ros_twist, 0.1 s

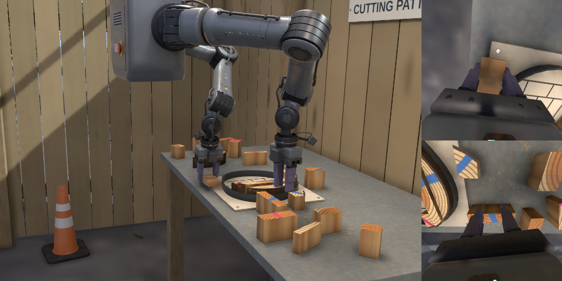R 342 -292 103, 0 0 -100, 16 -99 0, 40. L 240 79 31, 1 14 -99, 100 -5 0, 48. Base. Camera -337 -1415 520, 36 91 -21, 93 -36 1

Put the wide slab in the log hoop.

right_twist: {linear: {x: 0.000, y: 0.000, z: 0.000}, angular: {x: 0.00, y: 0.00, z: 0.00}}
right_gripper: {position: 0.040}
left_twist: {linear: {x: 0.001, y: -0.001, z: 0.131}, angular: {x: 0.00, y: 0.00, z: 0.00}}
left_gripper: {position: 0.040}
cmd_vel: {linear: {x: 0.000, y: 0.000}, angular: {z: 0.00}}
